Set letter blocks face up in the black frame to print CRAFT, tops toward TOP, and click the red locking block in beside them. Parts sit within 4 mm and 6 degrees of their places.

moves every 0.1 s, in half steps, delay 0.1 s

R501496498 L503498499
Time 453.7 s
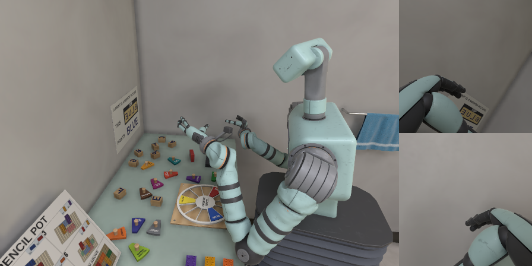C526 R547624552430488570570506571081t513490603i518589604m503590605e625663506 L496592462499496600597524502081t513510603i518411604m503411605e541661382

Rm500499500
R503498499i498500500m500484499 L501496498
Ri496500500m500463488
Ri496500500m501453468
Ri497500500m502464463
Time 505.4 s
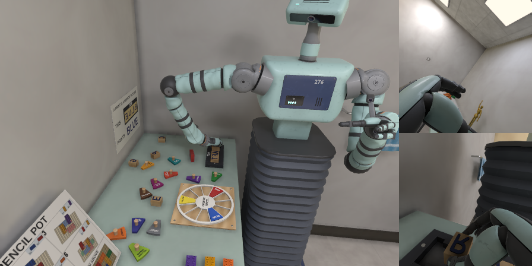C526 R526666552515576563599488490023t513515604i513564606m505538553e471571509 L594559383402496479479524595081t513510603i518411604m503411605e656625453

R501508498
R498504499
R498504499499500502500
R500504500500500504500
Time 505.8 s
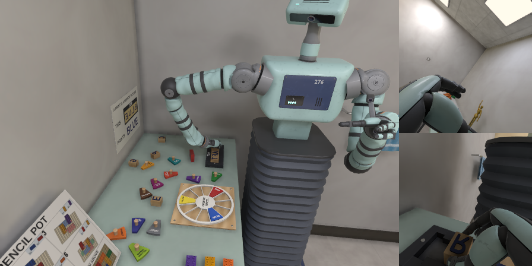C526 R525668551515576563599489490023t513515604i513564606m505538553e471573509 L594559383402496479479524595081t513510603i518411604m503411605e656625453

R504506500501500512500
R505510498500500515500
R504508495499500513500
R504506495501500507500
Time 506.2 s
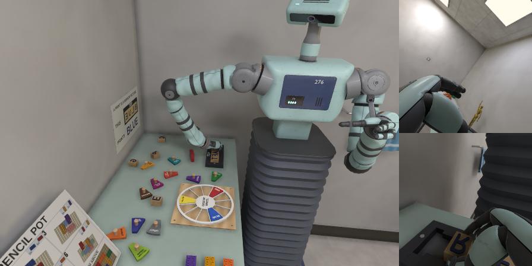C526 R526670551509577563599498490023t513515604i513564606m505538553e471574508 L594559383402496479479524595081t513510603i518411604m503411605e656625453

R503504497
R503500499
R503498499
R503498499
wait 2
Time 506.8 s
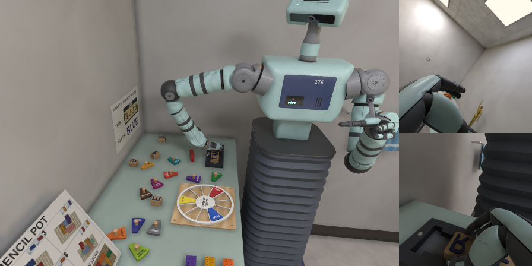C526 R526671550508576564599499490025t513514604i512565606m505538553e471575507 L594559383402496479479524595081t513510603i518411604m503411605e656625453

Rt500508499i500491499
R503496499t499500500i499500500
Rt500499500i500501500
Rt500499500i501502500
R500494500t500498500i501502500
Rt500498500i500502500
R502490501t500492500i500507500m500499503
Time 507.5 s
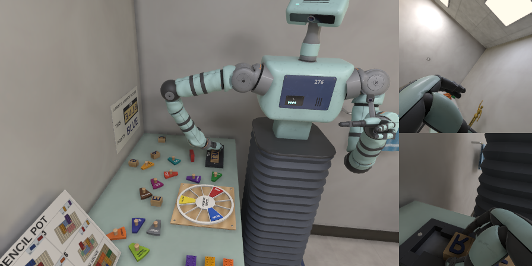C526 R526670550508577564599499490028t513512604i513567606m505538553e471574507 L594559383402496479479524595081t513510603i518411604m503411605e656625453

R502482501m500500505
R502470501499498502500m500500505
R501460503497496501500m500500505
R493458506496490500500t500499500m500500504e493464486
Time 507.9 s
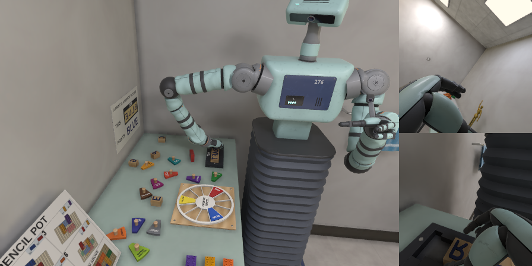C526 R526664550506577563600499492037t513505604i513573606m505537559e470569506 L594559383402496479479524595081t513510603i518411604m503411605e656625453

R488460508494482499500t499500500m500500504
R483468510492474499500m500500502
R479480513489470500500
R475490513489466500500
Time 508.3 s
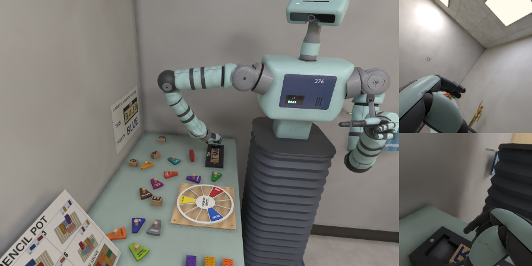C526 R521658552496581558600499509038t513505604i513573606m505537562e469563502 L594559383402496479479524595081t513510603i518411604m503411605e656625454

R474496515487464499500
R474496515486464496500
R474496515488464497500
R473496517488464497500
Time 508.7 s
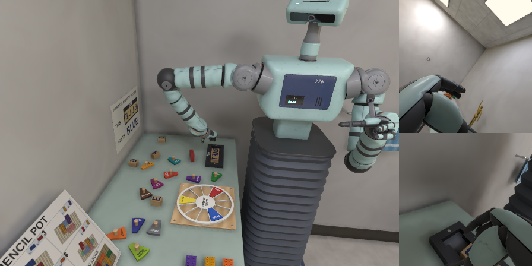C526 R515658555483587547593499536037t512505604i513573606m505537562e469561502 L594559383402496479479524595081t513510603i518411604m503411605e656625454

R472496514487464494500
R472498514487464494500
R471498516490464493500
R472496514490464493500
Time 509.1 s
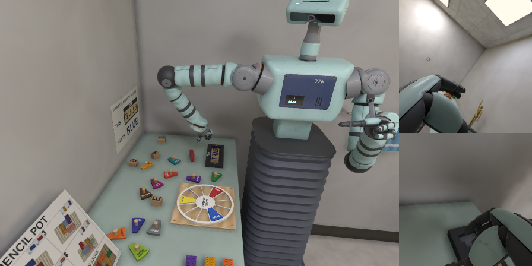C526 R508658558477591533580499560037t512505604i513573606m505537562e469559504 L594559383402496479479524595081t513510603i518411604m503411605e656625454

R471496516490464493500
R471496516491464492500
R471496516491464490500
R472496514491466490500
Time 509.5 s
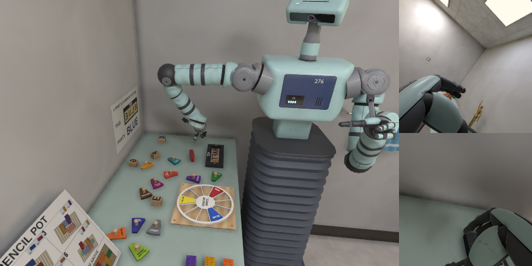C526 R501658560476595519561499580037t512505604i513573606m505537562e469557506 L594559383402496479479524595081t513510603i518411604m503411605e656625454

R472496514493466490500
R470496513493464490500
R469496515494464489500
R471496516495464487500
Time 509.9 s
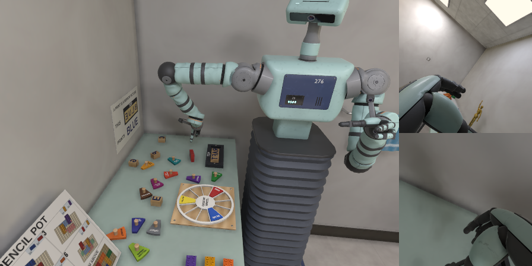C526 R494658563481598508537499593037t512505604i513573606m505537562e469556508 L594559383402496479479524595081t513510603i518411604m503411605e656625454

R472496514497464488500
R470496513497466488500
R470498513499466488500
R470498513499464488500
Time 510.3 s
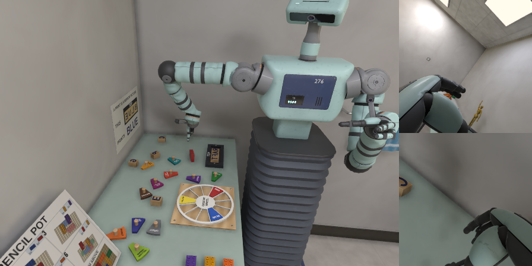C526 R488658566489599502511499599037t512505604i513573606m505537562e469555508 L594559383402496479479524595081t513510603i518411604m503411605e656625454

R470496513499464488500
R468496512501464487500
R471496511501464487500
R471496511501466487500
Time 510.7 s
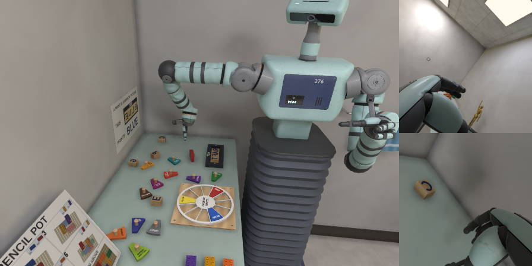C526 R481658568499600500483500598037t512505604i513573606m505537562e470555509 L594559383402496479479524595081t513510603i518411604m503411605e656625454

R468498512503466488500
R469498511505464489500
R471496511505464489500
R471496511507464490500
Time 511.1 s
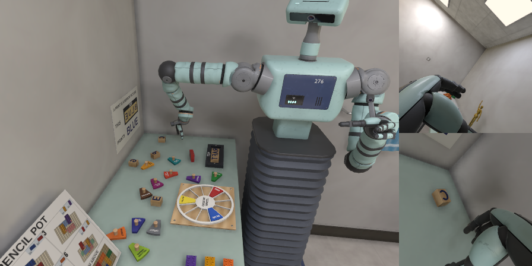C526 R474658571508600504457500590037t512505604i513573606m505537562e470555509 L594559383402496479479524595081t513510603i518411604m503411605e656625454

R471498511507464488500
R469498511507466488500
R470496509508466491500
R472496510508464492500e500504509
